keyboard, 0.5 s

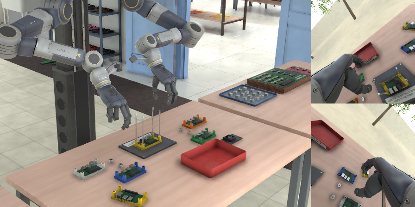R -128 685 1542, 0 100 0, 73 0 -69, 63, tips 15 8 125, 24 85 125, 6 86 125, -10 40 66, -21 39 60. L 39 679 1767, 0 100 0, -73 0 68, 63, tips 15 -7 125, 24 -86 125, 6 -86 125, -10 -40 66, -21 -39 59. Base. Camera 1686, 0 37 93, 100 -1 0

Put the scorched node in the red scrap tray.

R> a1 x1 L> a63 f26 s20 x1
